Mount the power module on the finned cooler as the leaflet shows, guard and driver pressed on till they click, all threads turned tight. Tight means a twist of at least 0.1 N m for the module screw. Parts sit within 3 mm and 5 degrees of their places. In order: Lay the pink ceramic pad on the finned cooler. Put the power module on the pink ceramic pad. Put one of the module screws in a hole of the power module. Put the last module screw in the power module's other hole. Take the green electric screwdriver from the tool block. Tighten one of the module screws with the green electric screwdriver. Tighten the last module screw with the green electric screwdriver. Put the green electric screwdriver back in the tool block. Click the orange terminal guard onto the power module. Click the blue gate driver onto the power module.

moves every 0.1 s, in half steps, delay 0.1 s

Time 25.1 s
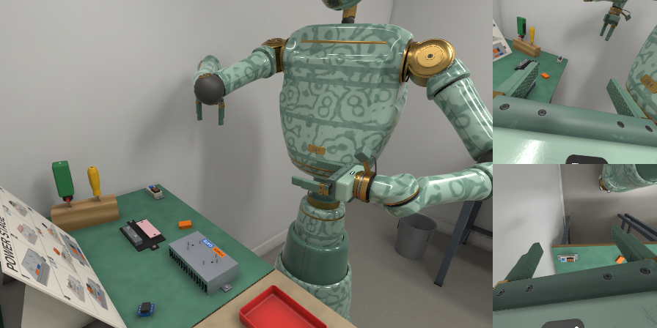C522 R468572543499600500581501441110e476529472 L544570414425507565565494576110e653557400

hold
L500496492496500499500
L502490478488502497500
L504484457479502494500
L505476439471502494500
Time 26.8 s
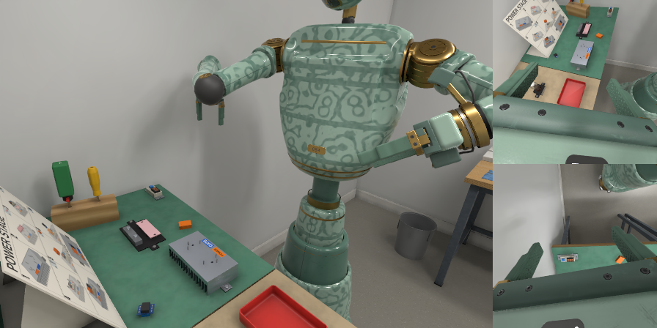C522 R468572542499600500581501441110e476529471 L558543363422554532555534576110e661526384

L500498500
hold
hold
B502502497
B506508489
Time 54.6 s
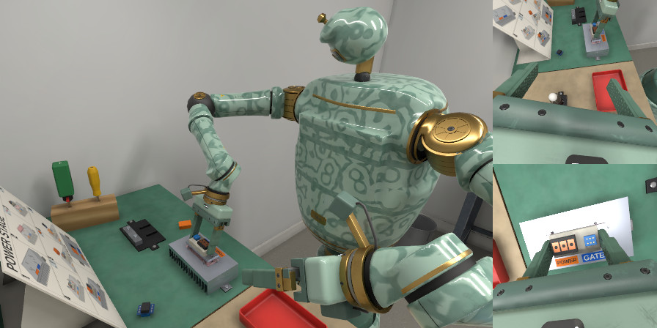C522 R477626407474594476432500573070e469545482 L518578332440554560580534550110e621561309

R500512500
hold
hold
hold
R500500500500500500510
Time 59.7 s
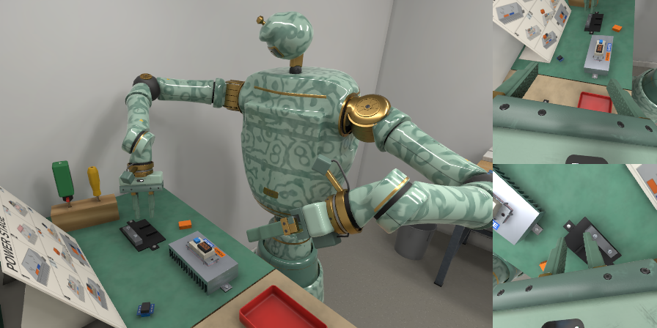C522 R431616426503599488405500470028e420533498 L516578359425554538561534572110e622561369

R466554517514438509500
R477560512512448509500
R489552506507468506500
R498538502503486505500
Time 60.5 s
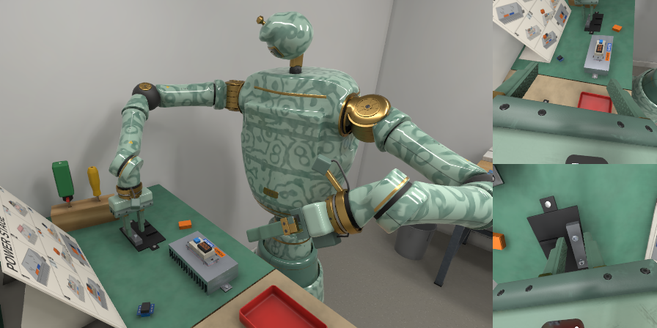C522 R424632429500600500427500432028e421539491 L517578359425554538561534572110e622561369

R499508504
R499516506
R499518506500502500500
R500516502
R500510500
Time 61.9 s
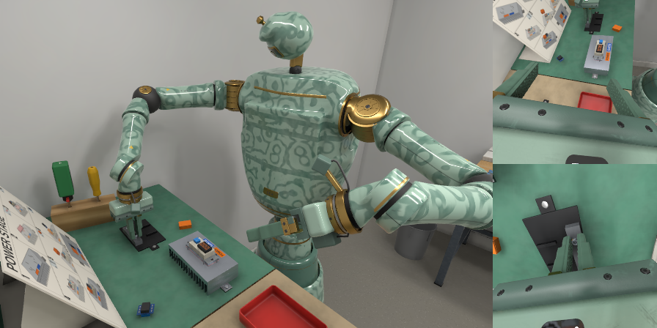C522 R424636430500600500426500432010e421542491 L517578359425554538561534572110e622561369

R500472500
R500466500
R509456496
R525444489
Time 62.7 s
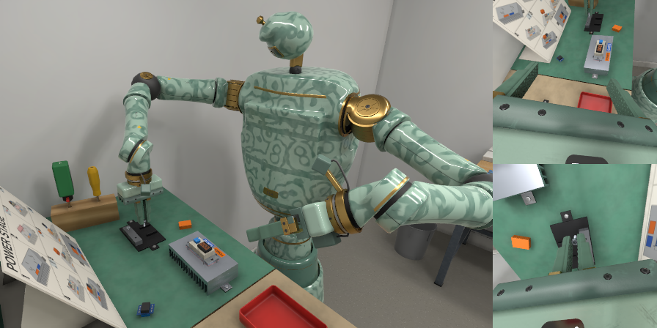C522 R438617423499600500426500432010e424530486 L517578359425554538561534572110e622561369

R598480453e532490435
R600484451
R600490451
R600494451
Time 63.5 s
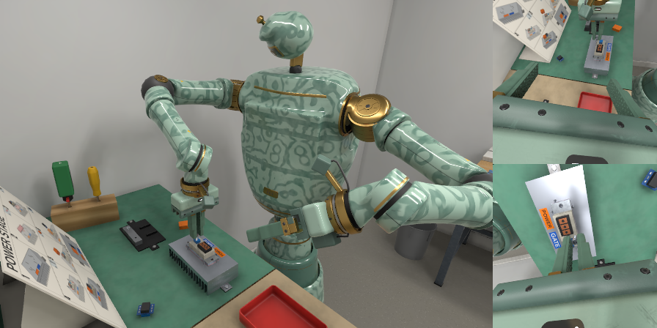C522 R480615402499600501426500432010e444532457 L517578359425554538561534572110e622561369

R548542477
R520540490
R504530499
hold
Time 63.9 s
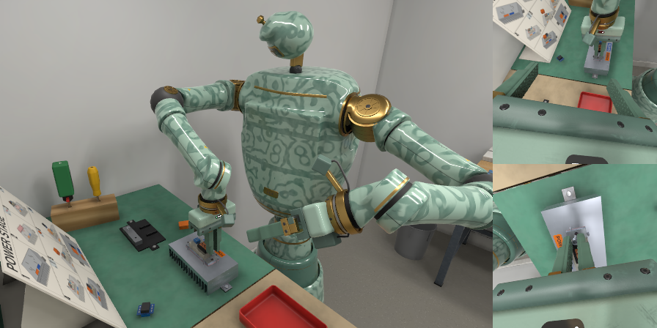C522 R486624399499600501426500432010e449538452 L516578359425554538561534572110e622561369

hold
hold
R498500500
R496502499
R496506499
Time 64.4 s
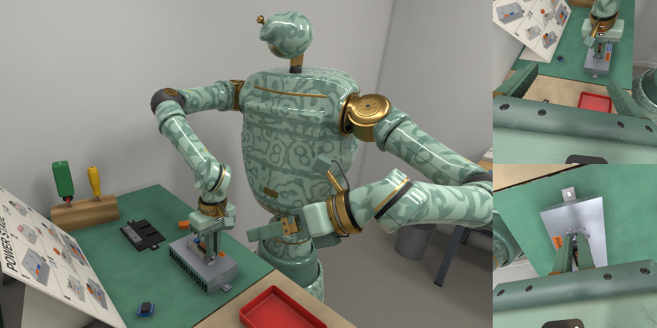C522 R486624398499600500426500432010e449538452 L517578359425554538561534572110e622561369

R498508500
R500510502
R500510502
R500510500
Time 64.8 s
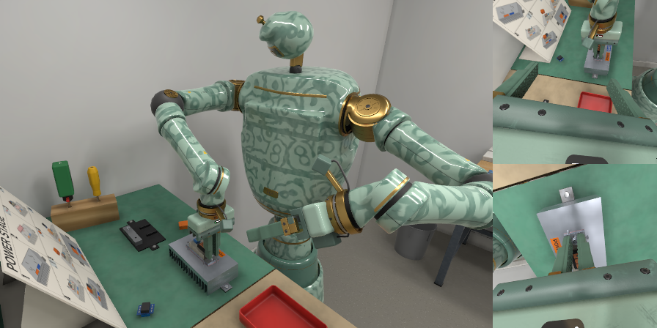C522 R485626398499600500426500432010e449540452 L517578359425554538561534572110e622561369

R500508500
R500504500
hold
hold
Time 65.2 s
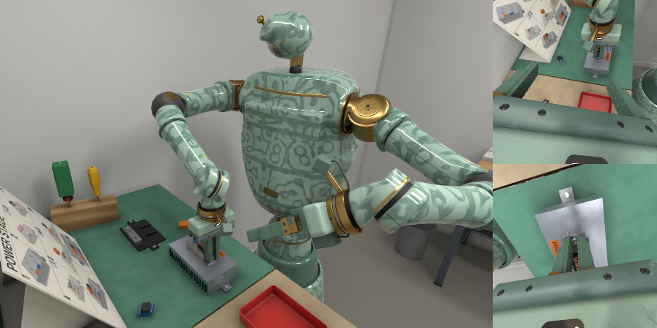C522 R485628398499600500426500432010e449541452 L517578359425554538561534572110e622561369

R500500500500500500510
hold
hold
hold
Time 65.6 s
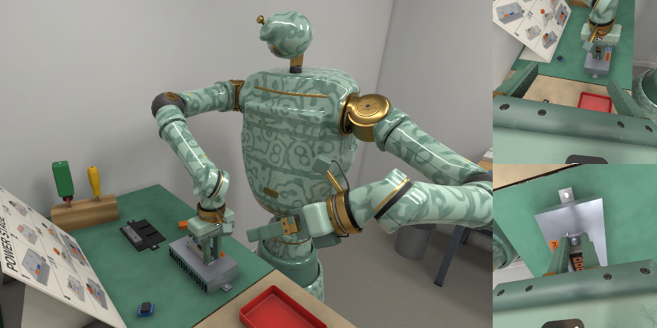C522 R485628398499600500426500432020e449541452 L517578359425554538561534572110e622561369

R500488502
R500470502
R486454509
R462446525
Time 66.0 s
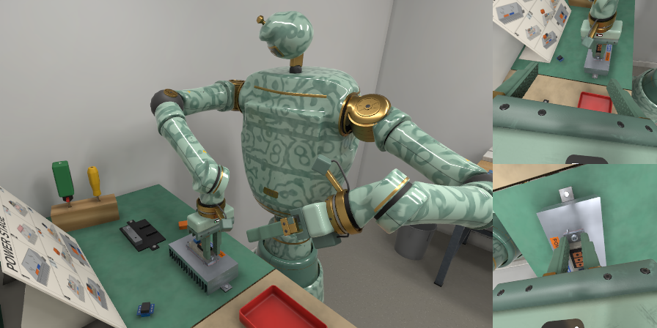C522 R484622399499600500426500432020e448537453 L517578359425554538561534572110e622561369

R435450538
R416464550
R409478557500500500508
R404486558
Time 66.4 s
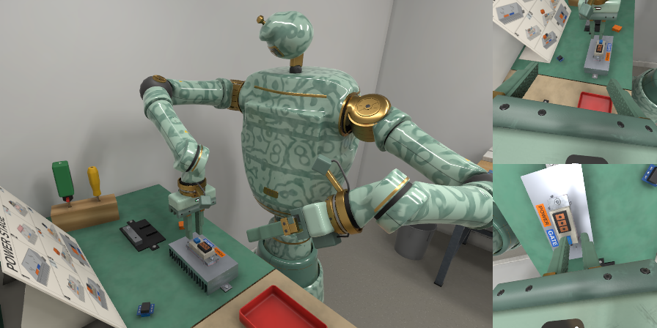C522 R468614408500600500426499432020e435530466 L517578359425554538561534572110e622561369

R404492558
R404496560
R404500560
R402502557
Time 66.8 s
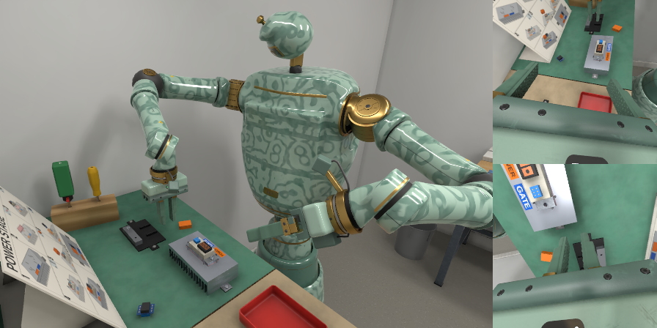C522 R447613421500600499426500432028e425528483 L517578359425554538561534572110e622561369

R405506556
R404512558
R406520558
R409530555
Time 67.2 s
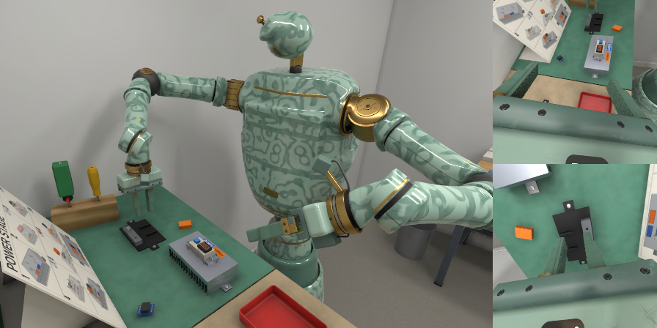C522 R427616433500600500426500432028e420529498 L517578359425554538561534572110e622561369

R423546547
R441562537
R463564523
R483552511
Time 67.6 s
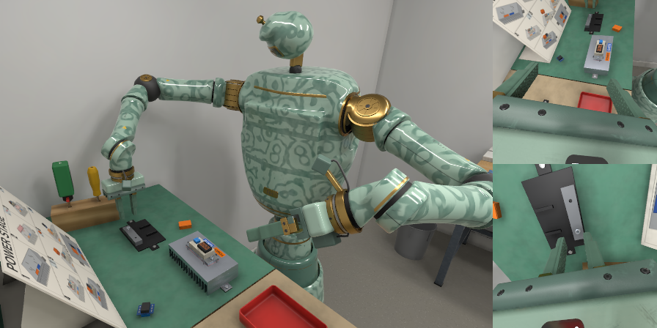C522 R414628441500600500426500432028e419536503 L516578359425554538561534572110e622561369

R495532503
hold
hold
hold
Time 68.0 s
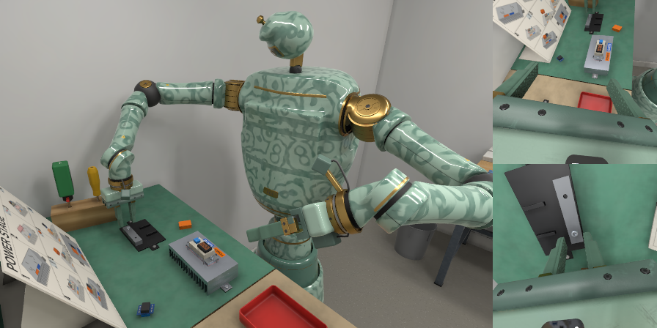C522 R413632441500600500426500432028e419539503 L517578359425554538561534572110e622561369

hold
R502508498
R502518498
R502520498
R502516500
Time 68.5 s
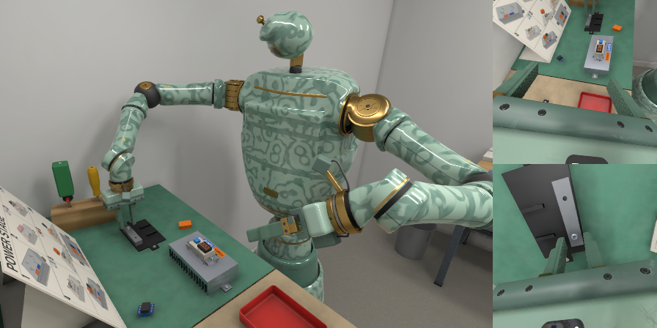C522 R413635441500600500426500432028e419540501 L517578359425554538561534572110e622561369

R500508500
hold
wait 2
R500500502500500500480
hold
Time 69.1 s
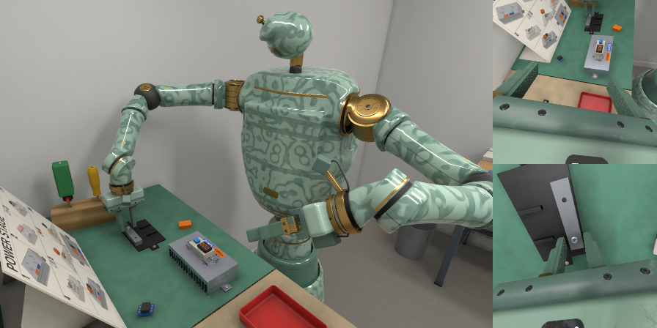C522 R413636441500600500426500432028e419541501 L517578359425554538561534572110e622561369

hold
hold
R502492500
R502480500500500500497
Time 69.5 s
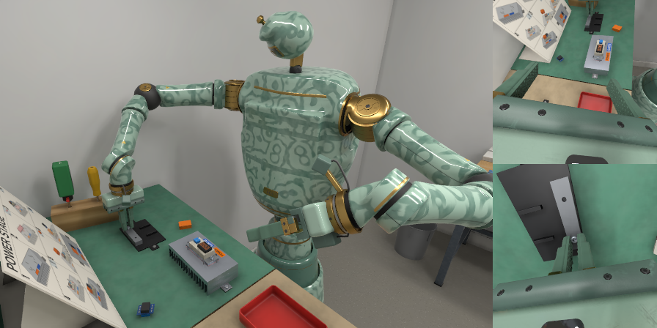C522 R413636441500600500426500432010e419541501 L517578359425554538561534572110e622561369

R500470500
R500464500
R511452496e500468502
R529438488
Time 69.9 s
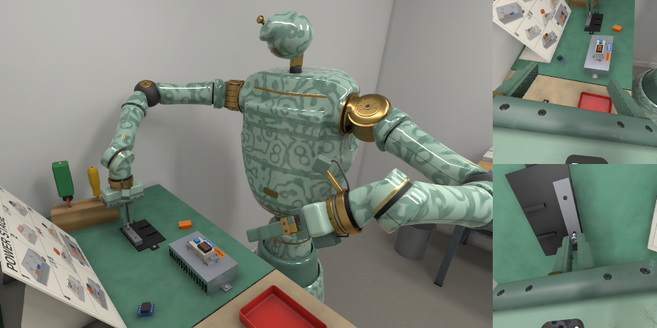C522 R413630441500600500426500432010e419536503 L516578359425554538561534572110e622561369

R556436477
R581444464
R594460458
R601472456
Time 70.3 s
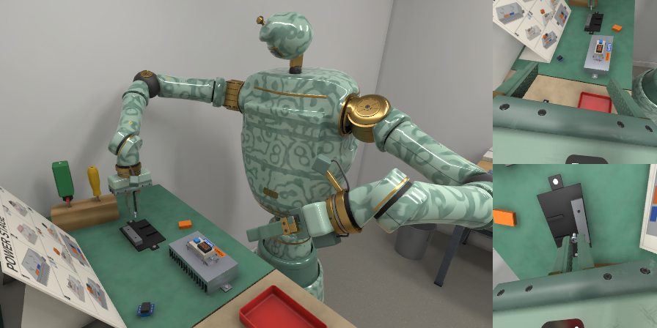C522 R427617435499600500426499432010e420529498 L517578359425554538561534572110e622561369

R604480452
R606488453
R605494455
R605500455
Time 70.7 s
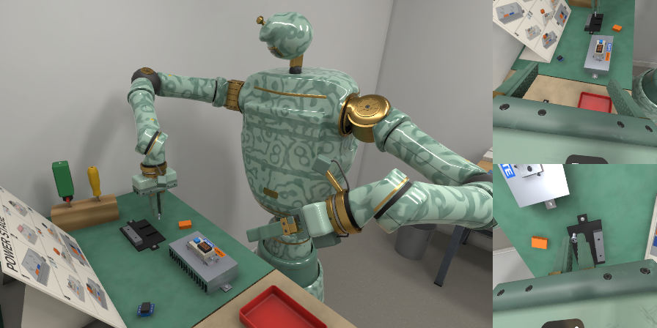C522 R449614425499600500426500432010e425528483 L517578359425554538561534572110e622561369

R597514457
R581532464
R554544476e529528451
R524544491
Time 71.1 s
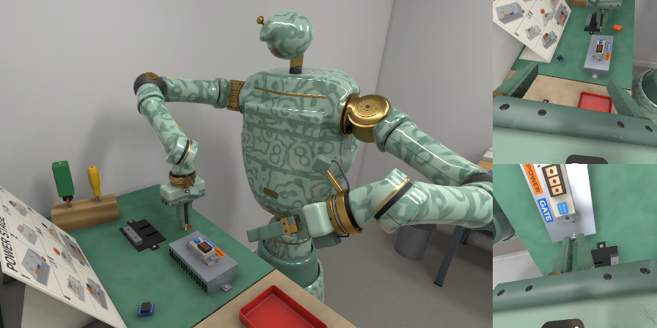C522 R468618416499600501426500432010e433532469 L517578359425554538561534572110e622561369

R504530499
R500514502
hold
hold
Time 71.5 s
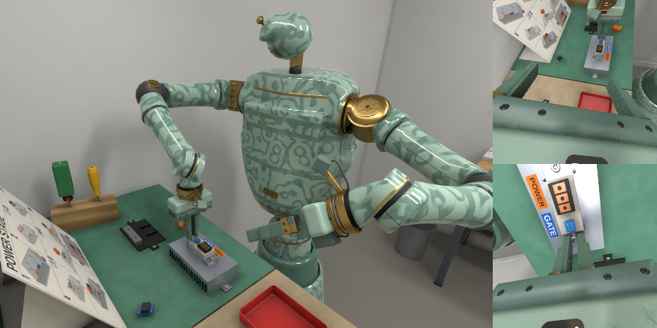C522 R469624416500600500426500432010e433535468 L516578359425554538561534572110e622561369

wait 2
R500502502
R498504502
R498506502
R500508502
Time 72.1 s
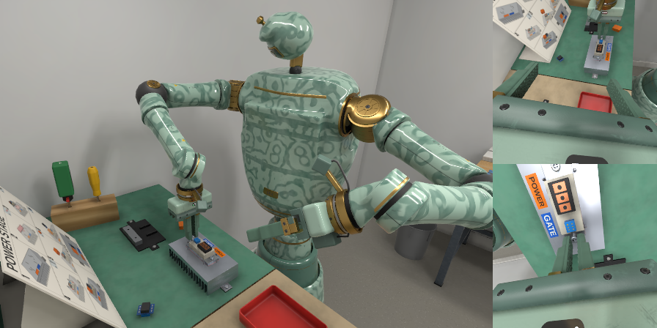C522 R469624416500600500426500432010e433535468 L517578359425554538561534572110e622561369

R502510502
R502510500
R500510500
R500510500
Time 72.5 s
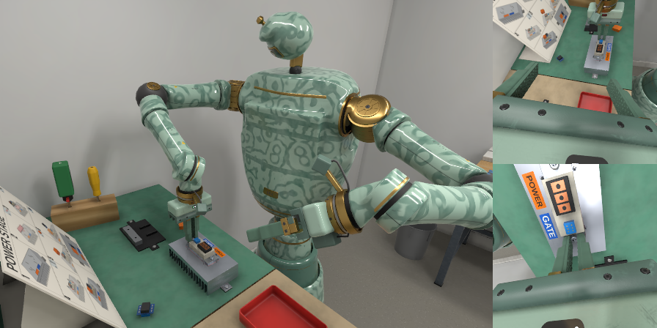C522 R469627416500600500426500432010e433537468 L517578359425554538561534572110e622561369

hold
hold
hold
R500500500500500500510
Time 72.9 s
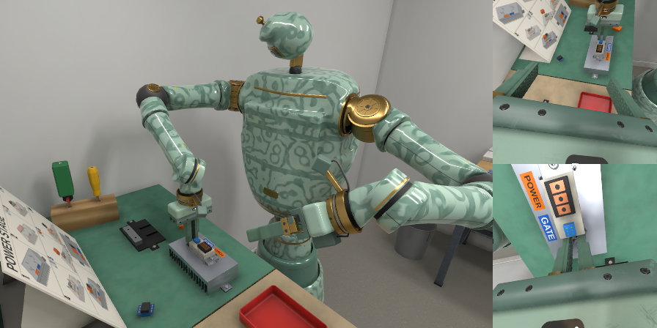C522 R469628416500600500426500432010e433537468 L517578359425554538561534572110e622561369

hold
hold
hold
R500488502
R500468502
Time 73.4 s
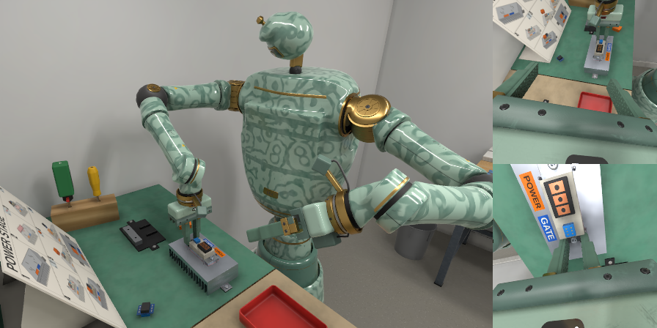C522 R469628416500600500426500432020e433537468 L517578359425554538561534572110e622561369

R495444503500504500500
R487422505500512500500
R467410512500524500500
R445404519500538500500
